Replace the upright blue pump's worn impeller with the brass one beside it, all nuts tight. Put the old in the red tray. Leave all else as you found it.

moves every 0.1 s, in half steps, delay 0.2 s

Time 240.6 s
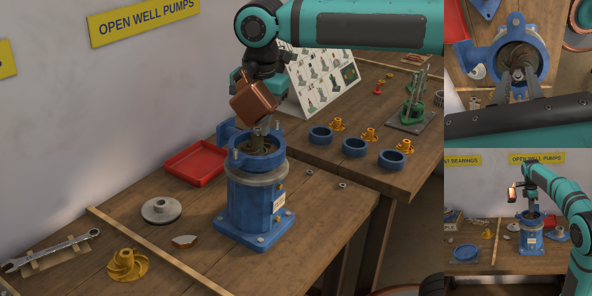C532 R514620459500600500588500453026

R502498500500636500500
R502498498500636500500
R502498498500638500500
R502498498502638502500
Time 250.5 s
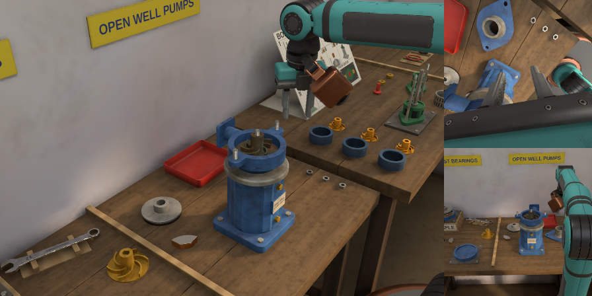C532 R540629492500600500600500509044

R417468388498544502500
R426482398498544502500
R442496418498538502500
R458510438498528502500
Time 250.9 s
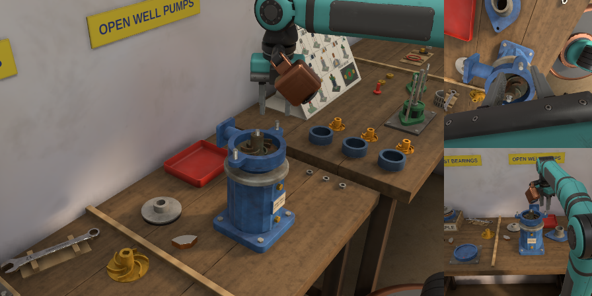C532 R523617472500600501599500486044

R476530462498518502500
R488550482
R498552494
R500542498
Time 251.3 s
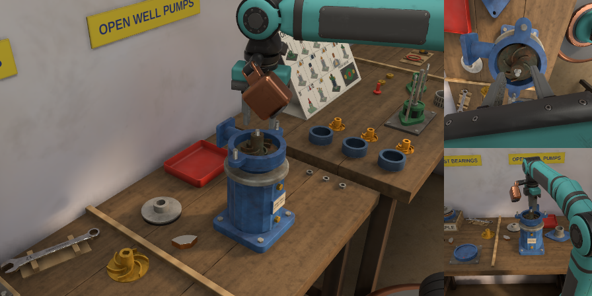C532 R515617460500600501595500469044

R502522500
R502508500500500500460
R502500500500500500460
R502498498500500500460
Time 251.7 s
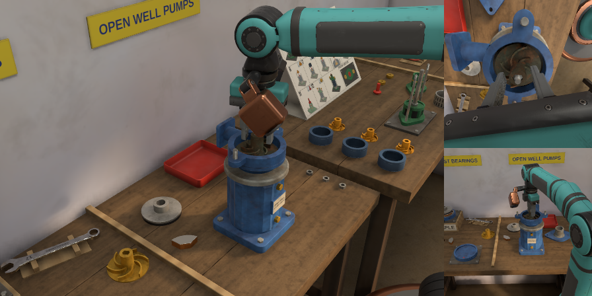C532 R514626459500600500594500466044

R502498498500500500490
R502498498500500500490
R502498498500500500490
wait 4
R502486500
R502472500
R502446500
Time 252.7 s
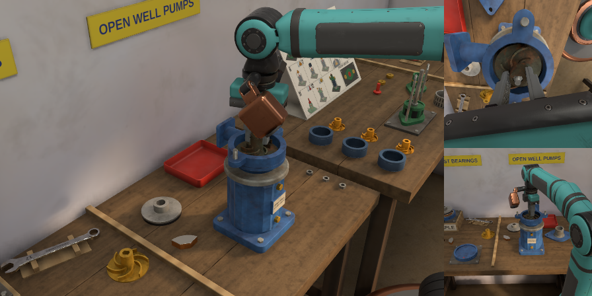C532 R514626459500600500594500466027

R502426500
R500418502500502500500
R494424510500504500500
R480438534500514500500
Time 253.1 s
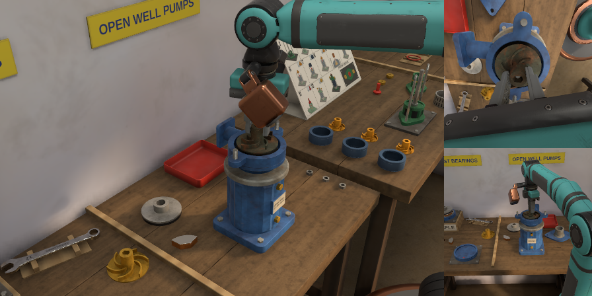C532 R514619459500600500594500466027

R464450562500526500500
R448462590500538500500
R437472608500542500500
R431492620502540500500
